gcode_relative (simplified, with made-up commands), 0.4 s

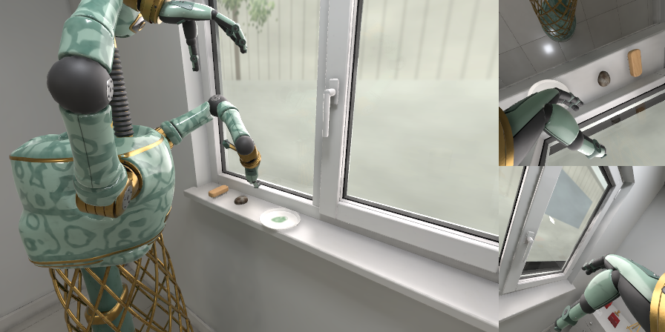R 301 -116 1516, 37 25 -90, 92 -25 31, 81, tips 13 -10 103, 18 89 104, 3 90 105. L 386 239 1152, 33 92 -21, 6 20 98, 74, tips 13 4 104, 18 -82 105, 4 -83 105. Camera 331 -673 1495, 3 94 -34, 100 -5 -4

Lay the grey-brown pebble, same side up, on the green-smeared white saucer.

T1 G91 G1 X-0.2 Y-0.3 Z0.0
T2 G91 G1 X-10.6 Y15.1 Z-31.0 A8.7 B17.8 C-14.9 S74.0
